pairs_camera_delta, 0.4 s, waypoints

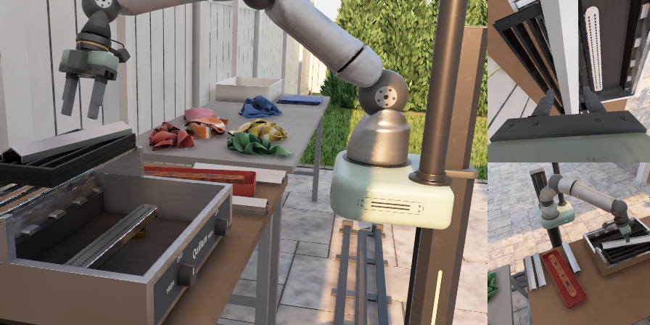R -331 -104 1028, -18 98 -6, 90 14 -40, 58. Camera 441, 3 -97 -26

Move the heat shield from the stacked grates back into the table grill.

position x=-8 y=+45 z=-1 rotation rx=-0.1 ry=+0.0 rz=+0.1
